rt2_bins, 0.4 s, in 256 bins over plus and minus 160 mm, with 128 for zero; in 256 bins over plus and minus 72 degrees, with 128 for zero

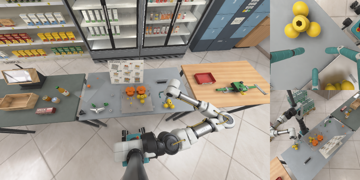R 404 -359 125, 1 1 -100, -20 98 1, 56, tips 0 -35 199, 30 17 199, -30 18 199. Base. Camera 67 -18 1012, 48 -6 -87, -12 -99 -1

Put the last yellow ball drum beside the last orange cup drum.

0 110 81 117 127 128 142 173 128 128 128 128 128 128 128 128 128 128 128 128
